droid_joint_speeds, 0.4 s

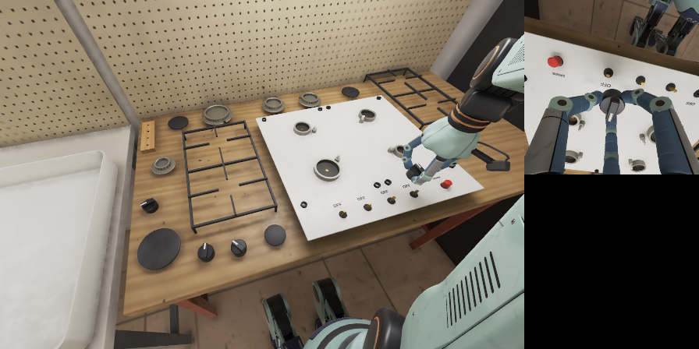R joints 49 -2 112 11 62 -126, 260 -275 936, 0 0 -100, 30 95 0, 30, tips 0 -22 146, 20 12 146, -21 11 146. Torso joints 109. Base. Head -17 53. Camera 63 187 1350, 58 -18 -79, -30 -96 0

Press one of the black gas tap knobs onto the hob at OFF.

[0.00, 0.00, 0.00, 0.00, 0.00, 0.00, 0.90, 0.000, 0.000, 0.000, 0.000, 0.000, 0.000, 0.000, 0.000, 0.000, 0.000, -0.073, -0.041, -0.002, 0.00, 0.00]
